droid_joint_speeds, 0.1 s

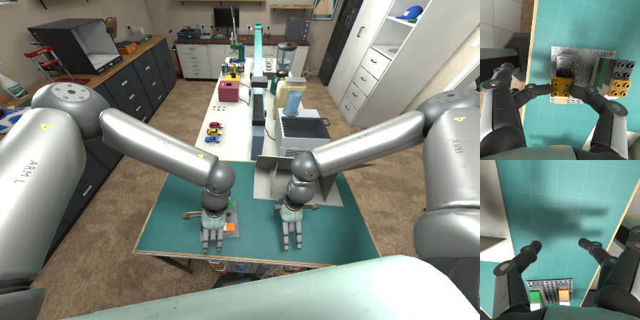R joints 99 45 -130 134 -60 -17 -5, 336 -221 80, 0 -1 -100, -100 5 0, 60, tips 0 -40 145, 23 102 129, 0 38 146, -23 103 129. L joints 100 5 -119 121 -70 -2 20, 346 58 108, 1 17 -98, 100 -5 0, 25, tips 0 23 129, 23 -78 145, 0 -19 131, -23 -78 146. Torso joints 874. Base. Camera 132 -13 717, 64 -10 -76, -15 -99 0

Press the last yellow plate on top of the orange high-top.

[0.00, 0.00, 0.00, 0.00, 0.00, 0.00, 0.00, 0.52, 0.000, 0.000, 0.000, 0.000, 0.000, 0.000, 0.000, 0.000, 0.000, 0.000, 0.000, 0.000, 0.00, 0.00, 0.00, 0.00, 0.00, 0.00, 0.00, 0.92, 0.000, 0.000, 0.000, 0.000, 0.000, 0.000, 0.000, 0.000, 0.000, 0.000, 0.000, 0.000, 0.000, 0.000, 0.000, 0.00]
